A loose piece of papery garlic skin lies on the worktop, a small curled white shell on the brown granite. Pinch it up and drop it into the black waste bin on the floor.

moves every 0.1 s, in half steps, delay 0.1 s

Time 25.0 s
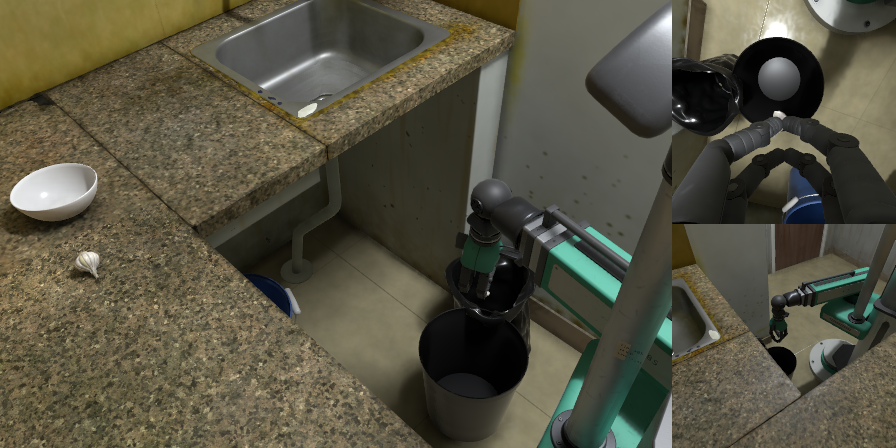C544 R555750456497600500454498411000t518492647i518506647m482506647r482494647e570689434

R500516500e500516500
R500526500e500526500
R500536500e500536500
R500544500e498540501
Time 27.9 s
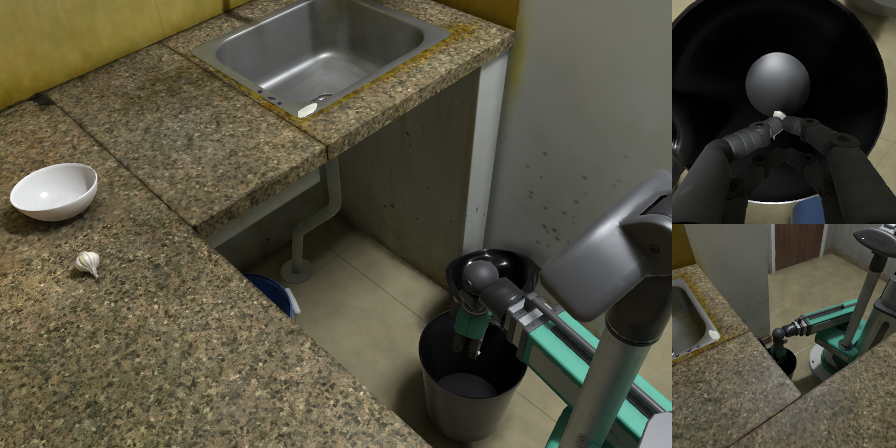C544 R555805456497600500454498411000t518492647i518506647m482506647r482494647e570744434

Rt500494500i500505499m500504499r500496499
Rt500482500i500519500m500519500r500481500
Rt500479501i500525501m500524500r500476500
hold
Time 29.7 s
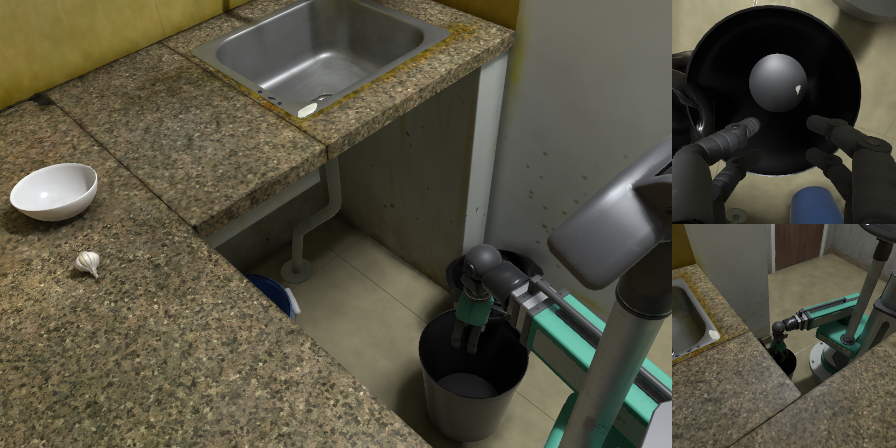C544 R555790456497600500454498411044t518470647i518530647m482530647r482469647e570728435

R500444500e500458500
R502452499e500458500
R500466500e500466500
hold
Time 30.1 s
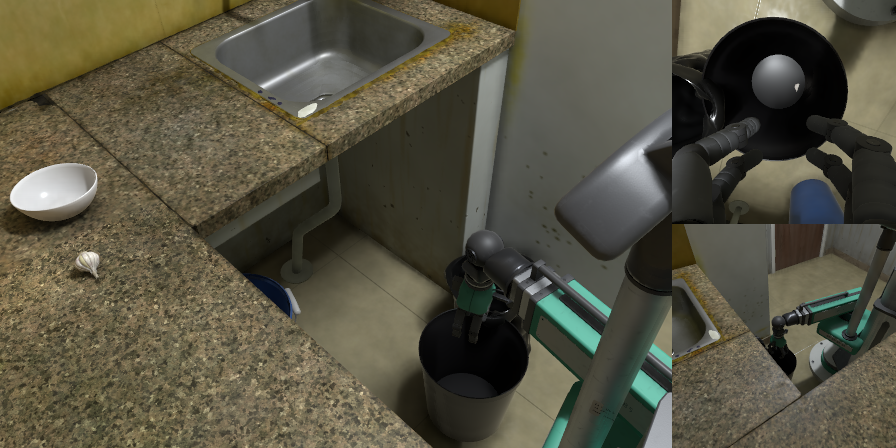C544 R555782456497600500454498411044t518470647i518530647m482530647r482469647e570720435

hold
hold
hold
hold
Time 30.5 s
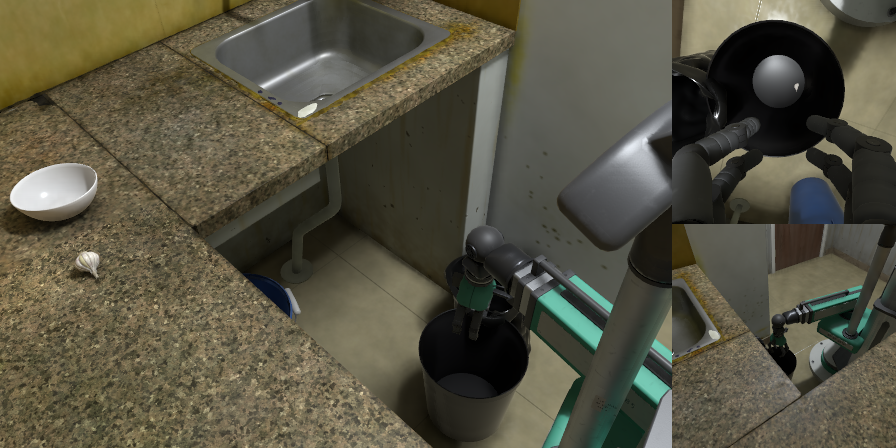C544 R555780456497600500454498411044t518470647i518530647m482530647r482469647e570718435

hold
hold
hold
hold
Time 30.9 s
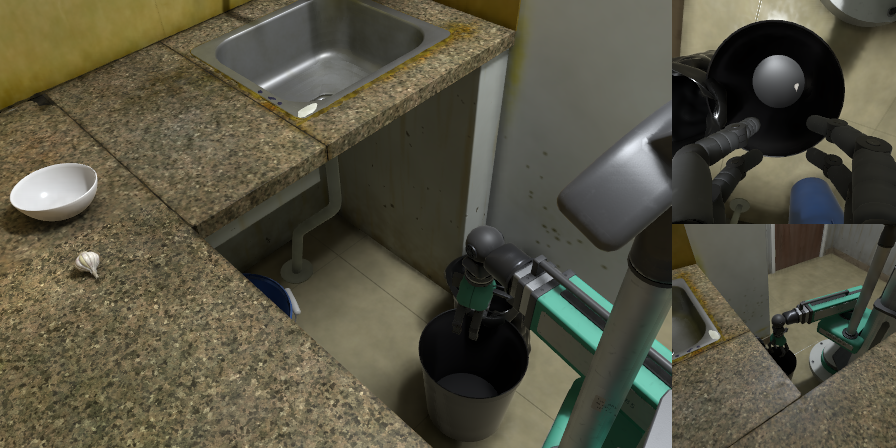C544 R555780456497600500454498411044t518470647i518530647m482530647r482469647e570718435

hold
hold
hold
hold
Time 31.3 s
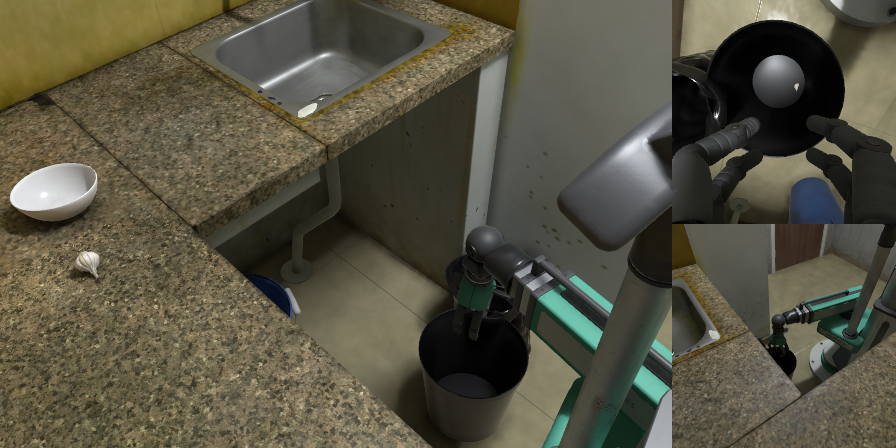C544 R555780456497600500454498411044t518470647i518530647m482530647r482469647e570718435

done
